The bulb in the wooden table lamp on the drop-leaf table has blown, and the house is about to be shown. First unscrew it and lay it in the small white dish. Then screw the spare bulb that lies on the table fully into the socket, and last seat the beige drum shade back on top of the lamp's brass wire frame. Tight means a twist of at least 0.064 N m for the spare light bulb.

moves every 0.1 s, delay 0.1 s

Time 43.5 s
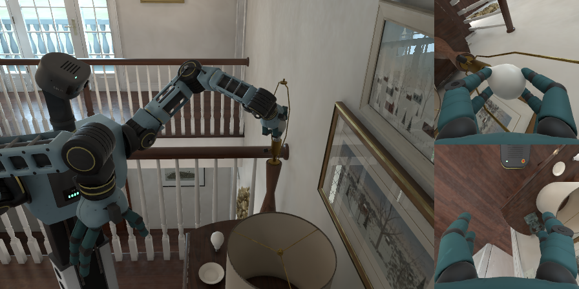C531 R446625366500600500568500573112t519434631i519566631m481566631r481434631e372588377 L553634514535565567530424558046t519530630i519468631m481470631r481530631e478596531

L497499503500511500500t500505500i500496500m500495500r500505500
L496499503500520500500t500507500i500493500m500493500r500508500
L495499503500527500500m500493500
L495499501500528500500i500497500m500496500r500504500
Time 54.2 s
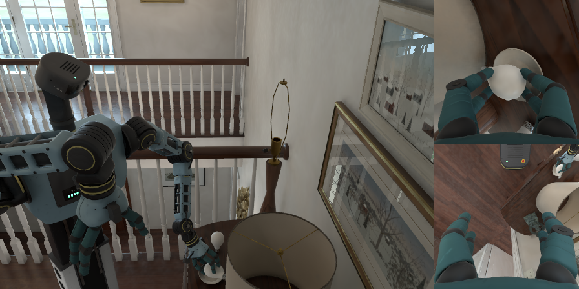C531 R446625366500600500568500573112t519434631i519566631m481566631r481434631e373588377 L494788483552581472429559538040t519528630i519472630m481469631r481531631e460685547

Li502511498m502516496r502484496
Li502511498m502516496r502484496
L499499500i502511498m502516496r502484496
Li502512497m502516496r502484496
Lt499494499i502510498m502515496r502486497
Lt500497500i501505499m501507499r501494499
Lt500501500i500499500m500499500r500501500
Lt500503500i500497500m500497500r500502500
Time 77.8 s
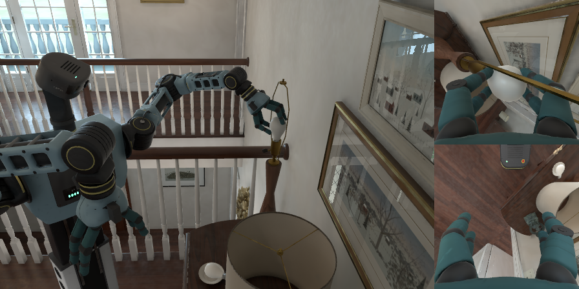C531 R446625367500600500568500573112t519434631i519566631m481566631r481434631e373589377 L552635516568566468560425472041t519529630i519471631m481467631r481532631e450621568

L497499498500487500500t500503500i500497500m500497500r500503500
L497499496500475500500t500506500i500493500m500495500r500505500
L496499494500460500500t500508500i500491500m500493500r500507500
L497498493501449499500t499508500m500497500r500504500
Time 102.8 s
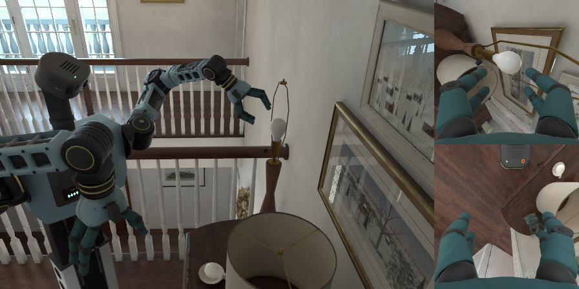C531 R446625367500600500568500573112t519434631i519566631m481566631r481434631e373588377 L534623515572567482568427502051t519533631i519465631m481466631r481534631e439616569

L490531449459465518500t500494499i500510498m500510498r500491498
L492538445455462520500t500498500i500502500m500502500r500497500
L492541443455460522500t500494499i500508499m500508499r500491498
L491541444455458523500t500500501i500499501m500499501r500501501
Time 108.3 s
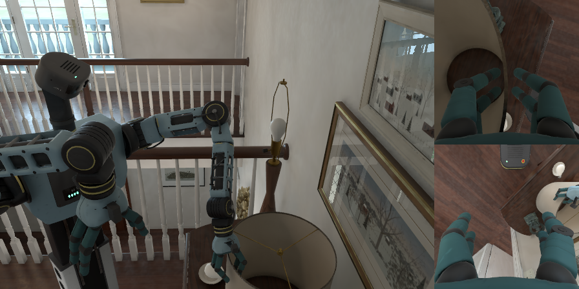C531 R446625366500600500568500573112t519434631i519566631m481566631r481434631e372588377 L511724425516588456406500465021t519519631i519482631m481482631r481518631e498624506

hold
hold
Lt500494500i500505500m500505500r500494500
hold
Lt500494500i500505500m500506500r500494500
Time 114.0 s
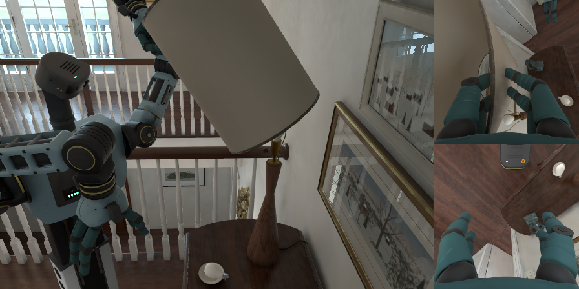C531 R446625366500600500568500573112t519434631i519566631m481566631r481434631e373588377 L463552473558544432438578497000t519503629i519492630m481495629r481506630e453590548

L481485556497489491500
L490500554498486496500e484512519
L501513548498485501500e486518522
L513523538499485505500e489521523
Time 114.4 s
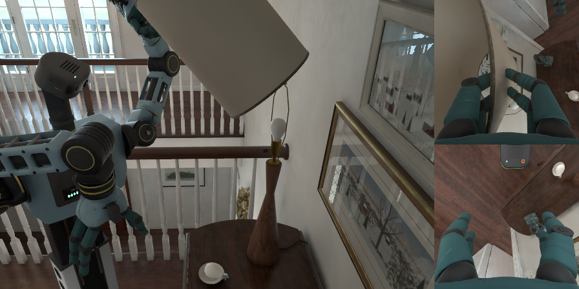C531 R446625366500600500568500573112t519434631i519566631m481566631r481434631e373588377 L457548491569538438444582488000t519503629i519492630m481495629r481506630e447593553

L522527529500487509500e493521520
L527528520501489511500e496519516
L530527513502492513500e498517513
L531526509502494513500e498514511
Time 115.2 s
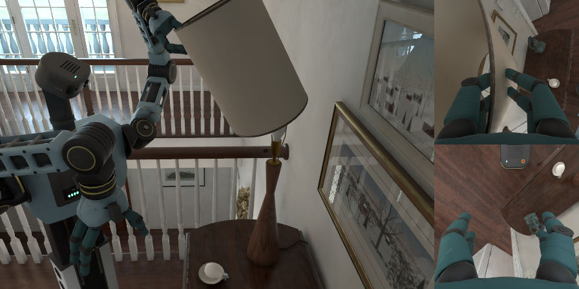C531 R447625366500600500568500573112t519434631i519566631m481566631r481434631e373588377 L476566503565560453425563477000t519503629i519492630m481495629r481506630e445602561

L535523502502498514500e505504501
L536523501502499514500e505502499
L536523500502499513500e507501498
L535524500502499513500e511501497
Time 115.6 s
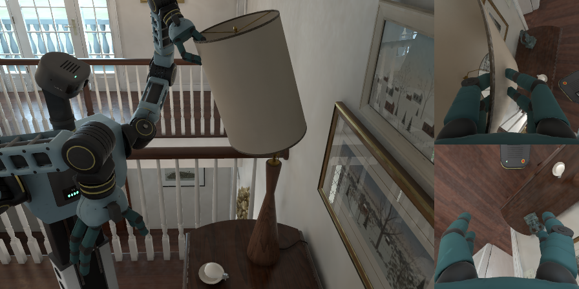C531 R447625367500600500568500573112t519434631i519566631m481566631r481434631e373588377 L488575504553572455415548477000t519503629i519492630m481495629r481506630e447603561

L534524500502499513500t500477485e516502496
L533525501502499513500e518503496
L533526502502499512500
L531525502502499511500
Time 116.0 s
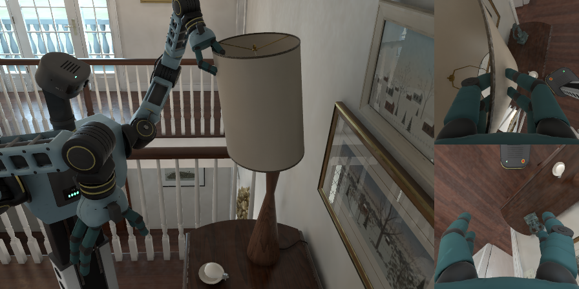C531 R447625366500600500568500573112t519434631i519566631m481566631r481434631e372588377 L500584505540581456408533477000t519503629i519492630m481495630r481506630e452604560

L528523502502499510500
L522519502502499508500
L515514501501499505500
L508508501501499503500
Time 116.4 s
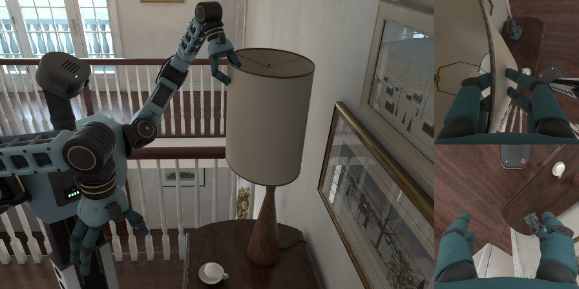C531 R447625366500600500568500573112t519434631i519566631m481566631r481434631e372588377 L510592505529586458405520477000t519503629i519492630m481495630r481506630e457604558

hold
hold
L497498500500499497500i500543457
hold
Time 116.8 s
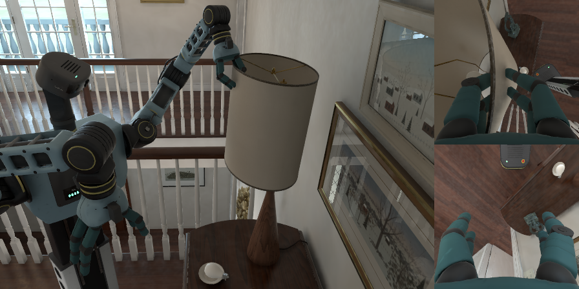C531 R447625366500600500568500573112t519434631i519566631m481566631r481434631e372588377 L512594506526587458404517476000t519503629i519492630m481495630r481506630e458604558

L497498500500500496500
hold
L497498500501500497500
hold
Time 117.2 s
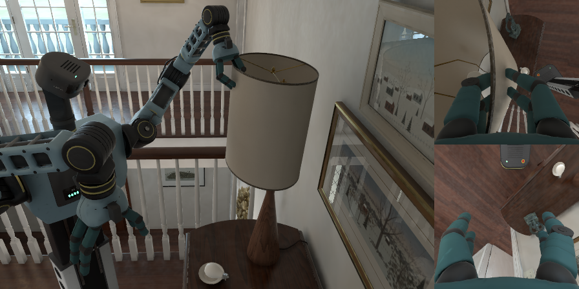C531 R447625367500600500568500573112t519434631i519566631m481566631r481434631e372588377 L512594506528586458405519476000t519503629i519492630m481495630r481506629e458605558

L497498500
L497499500
L498501500e496498501
L498503499e494499502
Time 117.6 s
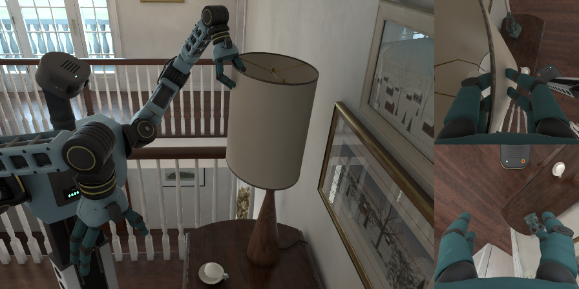C531 R447625366500600500568500573112t519434631i519566631m481566631r481434631e372588377 L512594505528587458405519476000t519503629i519492630m481495630r481506630e458605558

L498504499e493498502
L497504499t499477486i500543456r500458459e495501503
L497505499
L497505499501500497500
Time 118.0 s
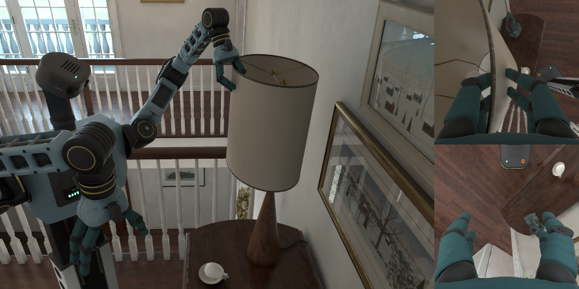C531 R447625367500600500568500573112t519434631i519566631m481566631r481434631e372588377 L512596505528587458405519476000t519503629i519492630m481495630r481506629e456605559

L497505500
L497504500
L497504500
L497503500
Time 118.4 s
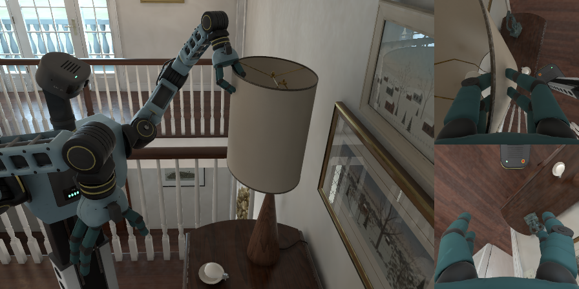C531 R447625367500600500568500573112t519434631i519566631m481566631r481434631e372588377 L512598505529587459405520476000t518503629i519492630m481495630r481506629e456607560

L497504500
L497504500
L497504500
L498503500
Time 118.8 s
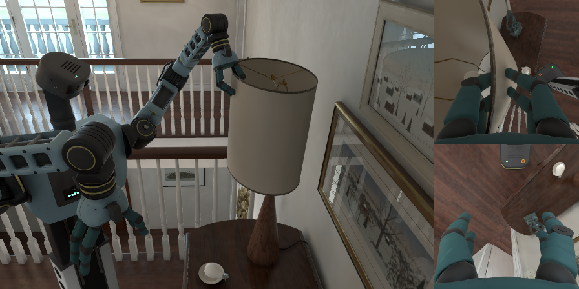C531 R447625366500600500568500573112t519434631i519566631m481566631r481434631e372588377 L512600505529587459405520476000t518503629i519492630m481495630r481506629e456609561

L498503500
L497503500
L497503500
L497504500
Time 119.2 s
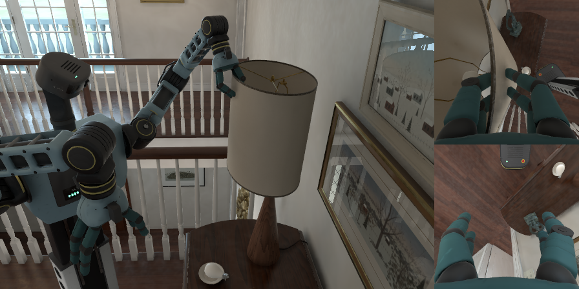C531 R447625366500600500568500573112t519434631i519566631m481566631r481434631e372588377 L512602505529587459405520476000t518503629i519492630m481495630r481506629e457610562

L497504500
L497504500
L497503500
L498502500
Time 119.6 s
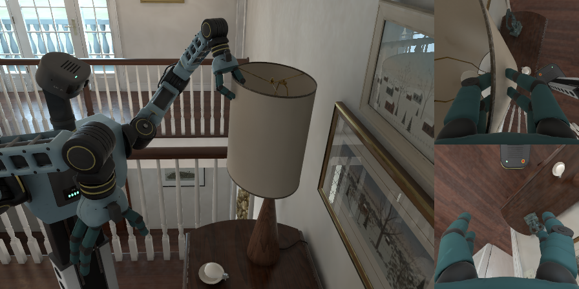C531 R447625367500600500568500573112t519434631i519566631m481566631r481434631e372588377 L512603505529587459405520476000t518503629i519492630m481495630r481506629e457612562

L497501500
hold
hold
Lt500478486i500543455
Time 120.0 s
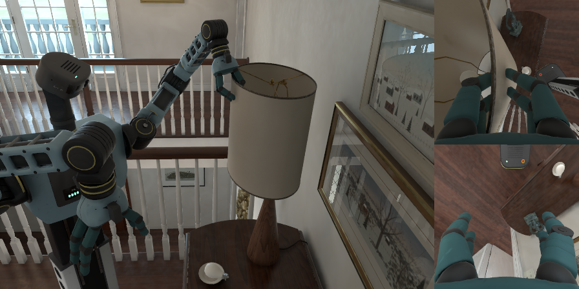C531 R447625366500600500568500573112t519434631i519566631m481566631r481434631e372588377 L512604505529587459405520476000t519503629i519492630m481495630r481506629e457612563

hold
L498499500500500499500
hold
L498499500500500501500t500488494i500527482m500524485r500474483
Lt500499500i500499500m500501500r500501500
Lt500502500i500498500m500498500r500502500
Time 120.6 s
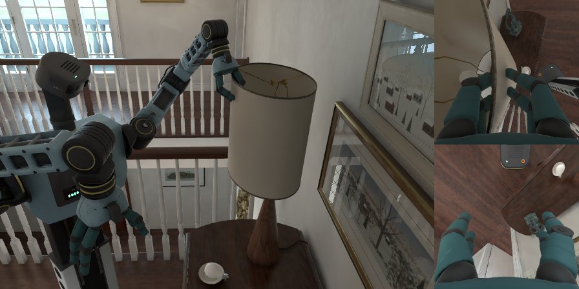C531 R446625366500600500568500573112t519434631i519566631m481566631r481434631e372588377 L512604505528587459405519476000t519504629i519491630m481493630r481507630e457612562

Lt500504500i500496500m500497499r500504500
L498499500500500499500t500512500i500491500m500490499r500511500
Lt500528501i500476500m500475500r500526501
Lt500523501i500481500m500473499r500521501
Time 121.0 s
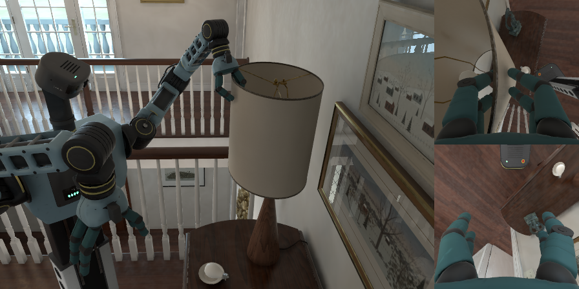C531 R446625366500600500568500573112t519434631i519566631m481566631r481434631e373588377 L512604505528587459405519476021t519518630i519480631m481482630r481518630e457612562

Li500488500m500484500
Lt500504500m500494500r500505500
Lm500500501
Lm500501501
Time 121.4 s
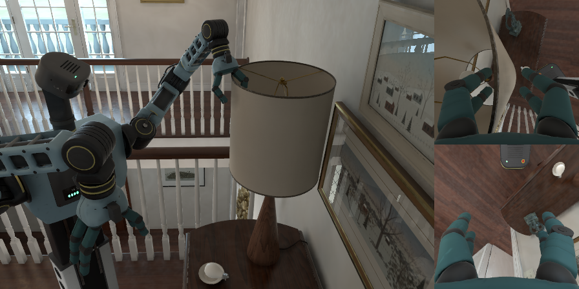C531 R446625366500600500568500573112t519434631i519566631m481566631r481434631e373588377 L512604505528587459405519476047t519532631i519469631m481467631r481532631e457612562

hold
Lm500501500
hold
L498499500
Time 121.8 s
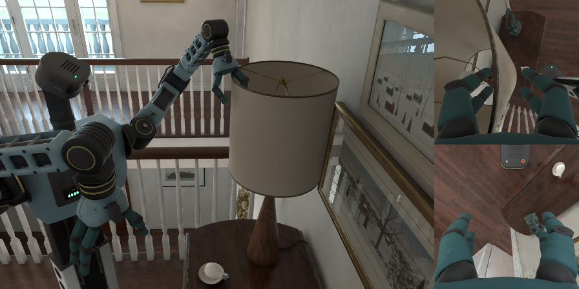C531 R447625366500600500568500573112t519434631i519566631m481566631r481434631e373588377 L512604505528587459405519476047t519532631i519468631m481468631r481532631e457612562

hold
hold
L498498500
hold
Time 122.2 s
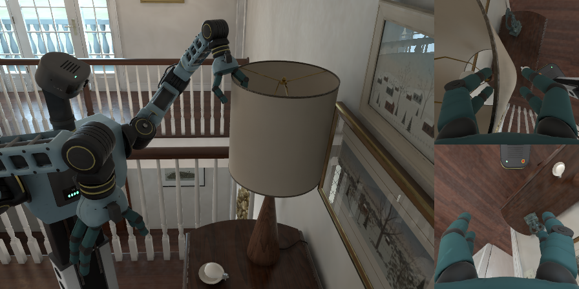C531 R446625366500600500568500573112t519434631i519566631m481566631r481434631e373588377 L512604505528587459405519476047t519532631i519468631m481468631r481532631e457612562

hold
L499498501
L499497501
L498495501
L497492501
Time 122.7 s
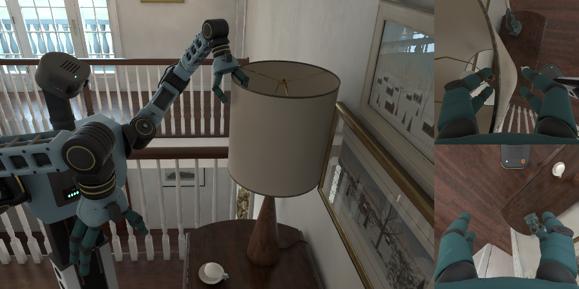C531 R446625366500600500568500573112t519434631i519566631m481566631r481434631e373588377 L512603505528587459405519476047t519532631i519468631m481468631r481532631e457611562

L497488502499500499500
L497485503
L497481504498500499500
L497478505497500499500
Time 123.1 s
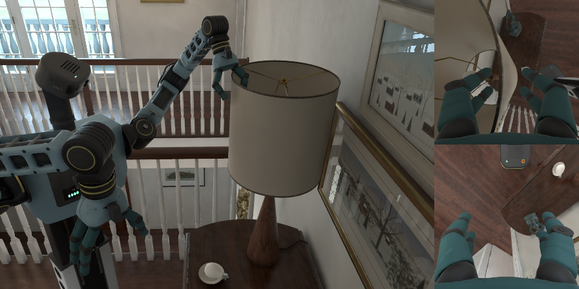C531 R446625366500600500568500573112t519434631i519566631m481566631r481434631e372588377 L512600506529586458405520476047t519532631i519468631m481468631r481532631e457609561

L497475505495500499500
L496472506494500498500
L496470506493500498500
L496468507492500498500
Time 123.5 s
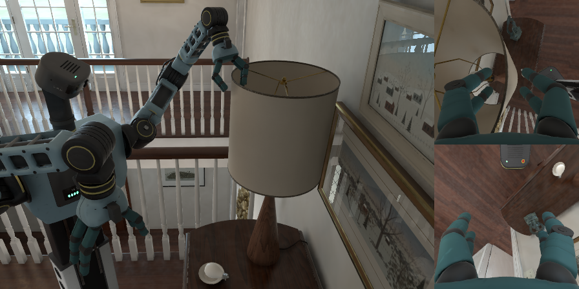C531 R447625366500600500568500573112t519434631i519566631m481566631r481434631e373588377 L512592508530584454405519475047t519532631i519468631m481468631r481532631e455605559

L496469506492500498500
L496472505493500498500
L499476504494498498500
L503481503495496499500
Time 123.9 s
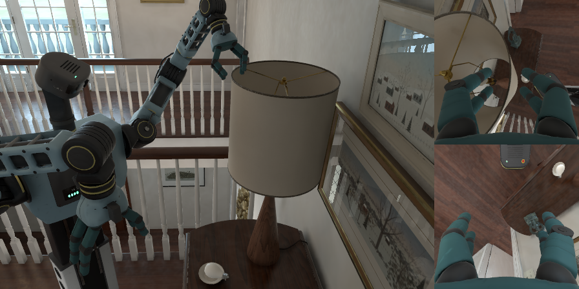C531 R446625367500600500568500573112t519434631i519566631m481566631r481434631e373588377 L511582509531579447406519473047t519532631i519468631m481468631r481532631e455601557

L512486503495491499500t500495500i500505500m500505500r500495500
L522490503494484499500
L534493504493476499500m500505500r500495500
L544494504491469499500t500496500i500505500m500505500r500495500
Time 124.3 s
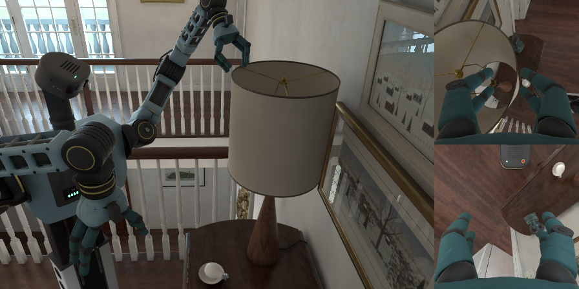C531 R446625366500600500568500573112t519434631i519566631m481566631r481434631e373588377 L516578510538575446409518462039t519528631i519472631m481471631r481528631e454598555

L550495505490465499500t500496500m500505500r500495500
L554495505489462499500t500492498i500513497m500513497r500487497e499486488
L554495505489462499500t500498500i500502500m500502500r500498500
L553495505489463499500t500489497i500517494m500517494r500483494
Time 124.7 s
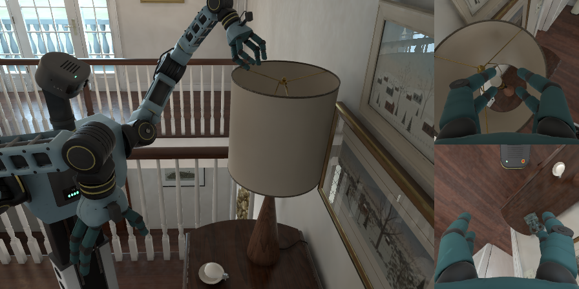C531 R447625367500600500568500573112t519434631i519566631m481566631r481434631e373588377 L533576512556570456430512429025t519522630i519480630m481480630r481520630e455594551

L549495504490466499500t500502501i500496501m500496501r500504501
L543495504491469498500e512489480
L534496503493475498500i500491503e513492482
L524497502495482498500e511495486
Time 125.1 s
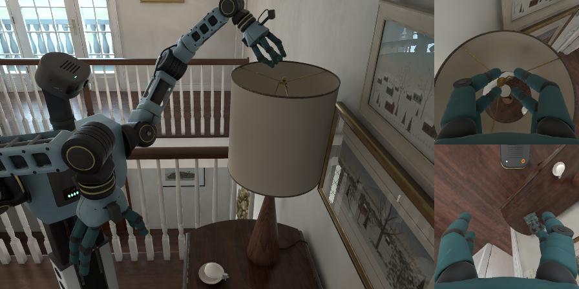C531 R446625366500600500568500573112t519434631i519566631m481566631r481434631e372588377 L550575514570566473461503408026t519522631i519480630m481480630r481520630e458590545

L515498501497489499500e507496490
hold
hold
L498499501500499499500
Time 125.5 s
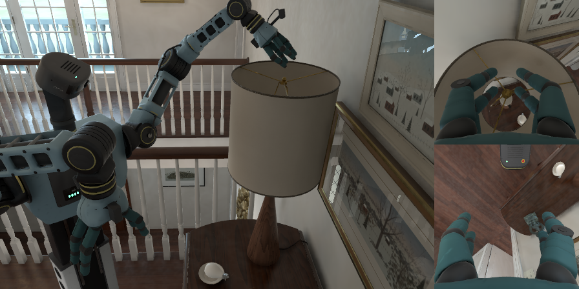C531 R447625366500600500568500573112t519434631i519566631m481566631r481434631e372588377 L555574515573565479473500404029t519523631i519477631m481477631r481523631e460589542

hold
hold
L498502499t500497500i500503500m500503500r500498500
L498506499t500495499i500508498m500508498r500493498
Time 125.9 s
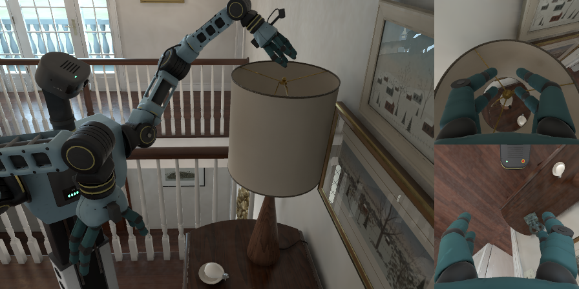C531 R446625366500600500568500573112t519434631i519566631m481566631r481434631e372588377 L555574515574565480474500403029t519523631i519477631m481477631r481523631e459589543

L498512498t500498500i500502500m500503500r500498500
L497517499t500493498i500512496m500511497r500489497
L497521499t500501501i500499501m500499501r500502501
L497520499i500497501m500497501r500502501
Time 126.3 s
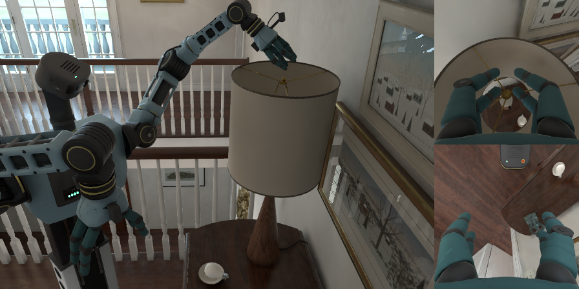C531 R447625366500600500568500573112t519434631i519566631m481566631r481434631e372588377 L556578515574564480474500403016t519517630i519485629m481485629r481516629e459592546

L498518499r500505502
L498514498
L498512499
L497508499
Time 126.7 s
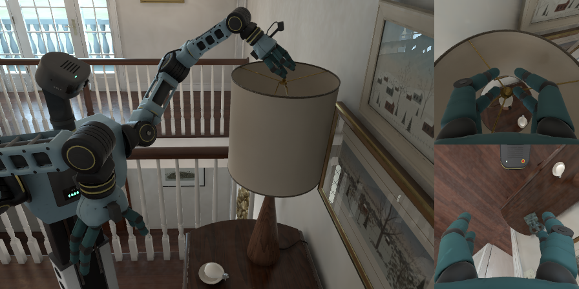C531 R446625367500600500568500573112t519434631i519566631m481566631r481434631e372588377 L556584514574564480474500403023t519520631i519481631m481480631r481520631e458595550

L497505500
hold
hold
Lt500495500i500505500m500504500r500495500
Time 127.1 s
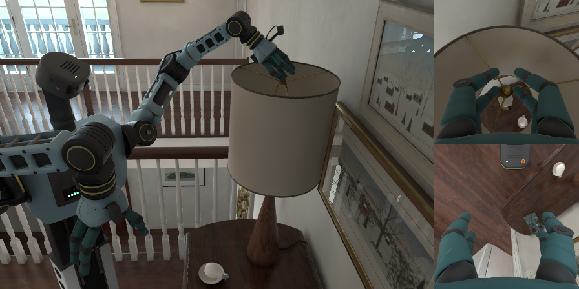C531 R446625366500600500568500573112t519434631i519566631m481566631r481434631e372588377 L556586514574564480474500403024t519520631i519480631m481480631r481520631e458596551

hold
L498500500t500494500i500505500m500504500r500495500
Lt500494500i500505500m500504500r500495500
Lt500495500i500505500m500504500r500499500
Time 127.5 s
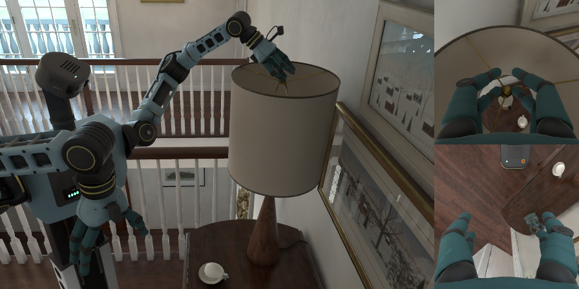C531 R446625366500600500568500573112t519434631i519566631m481566631r481434631e372588377 L556587514574565480474500404013t519514631i519485631m481484631r481516631e458596551

Lt500494500i500505500m500504500
Lt500494500i500505500m500504500
Lt500494500i500505500m500504500
Li500505500m500499500
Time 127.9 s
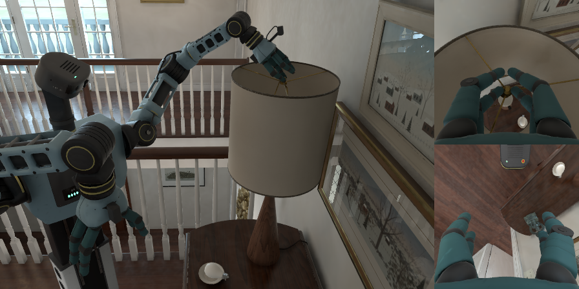C531 R446625366500600500568500573112t519434631i519566631m481566631r481434631e372588377 L555587514574564480474500403000t519507631i519491631m481488631r481516632e458596551

Lt500499499i500501499m500501499r500497499
Lt500494497i500509496m500509496r500489496
Lt500497498i500504498m500506498r500493498
Lt500496498i500506497m500507498r500492497
Lt500498499i500504498m500505499r500495498
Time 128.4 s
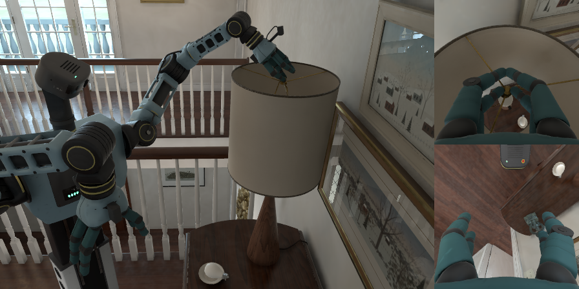C531 R446625366500600500568500573112t519434631i519566631m481566631r481434631e372588377 L555587514574565480474500403000t519505631i519493631m481488631r481515631e458596551

hold
hold
Li500503498m500505498
hold
hold
hold
hold
L497499500
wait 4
L498500500
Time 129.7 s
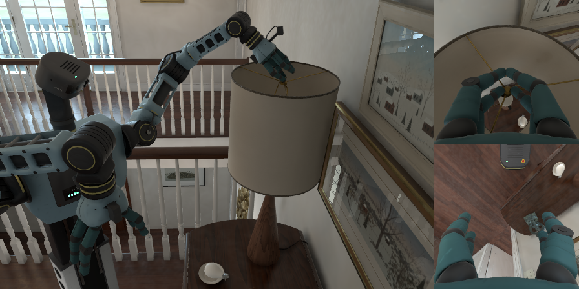C531 R446625366500600500568500573112t519434631i519566631m481566631r481434631e372588377 L555587514574565480474500403000t519505631i519492630m481489631r481515631e458596551

L498501501500499500500
L498502501
L498503501
L498504501
L498506501
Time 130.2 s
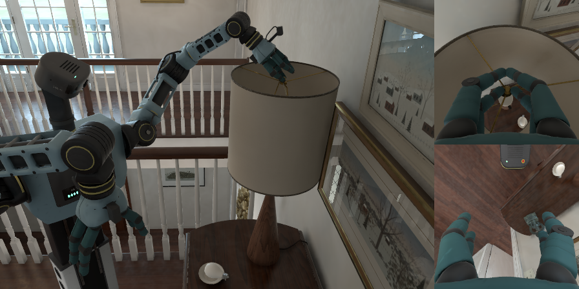C531 R446625366500600500568500573112t519434631i519566631m481566631r481434631e373588377 L555587514574564481475500403000t519505631i519492630m481489631r481515631e458596551

L499507501
L500508501500500500500
L501509501
L502509501r500495499
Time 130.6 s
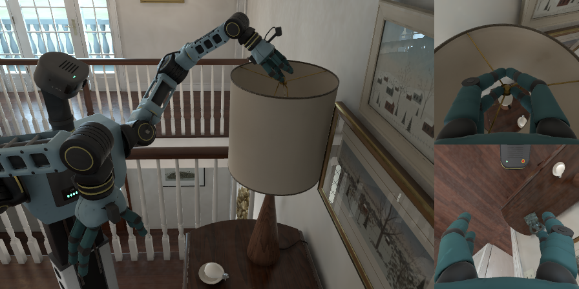C531 R446625366500600500568500573112t519434631i519566631m481566631r481434631e373588377 L554588514574564480475500403000t519505631i519492630m481489631r481514630e457597552

L502508501
hold
L503510499
L503511499
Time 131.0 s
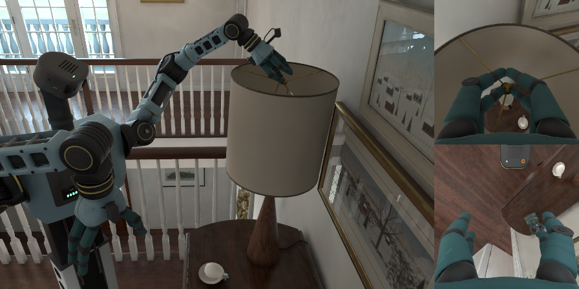C531 R446625366500600500568500573112t519434631i519566631m481566631r481434631e373588377 L554588515575564481475500403000t519505631i519492630m481490630r481514631e457597553

L503512500
L503513500
L504514500
hold
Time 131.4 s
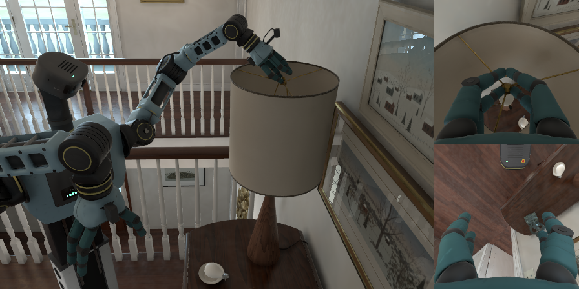C531 R445625366500600500568500573112t519434631i519566631m481566631r481434631e373588377 L554588515575563481474501403000t519505631i519492630m481490629r481514630e457598553

L504501501500500501500
hold
hold
hold
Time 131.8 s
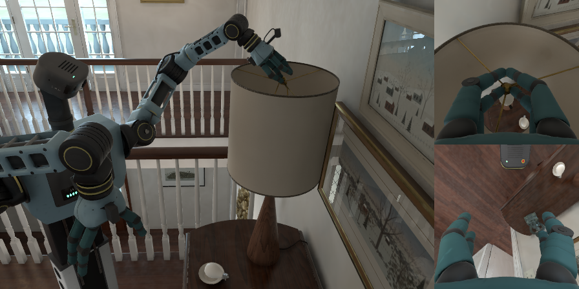C531 R446625366500600500568500573112t519434631i519566631m481566631r481434631e373588377 L555588515575564481474501403000t519505631i519492630m481490630r481514631e457597552

hold
hold
hold
hold
